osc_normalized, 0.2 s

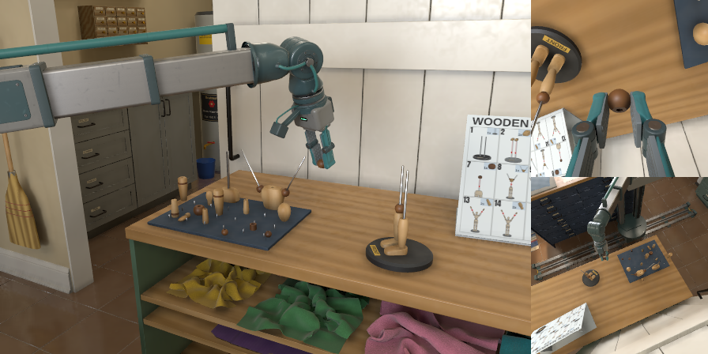R 682 -537 209, 33 -10 -94, 36 93 3, 20. Base. Camera -230 -880 474, 84 45 -30, 46 -89 -2

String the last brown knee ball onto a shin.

[0.012, -0.264, 0.107, 0.001, -0.044, 0.209, 1.00, 0.000, 0.000, 0.000]
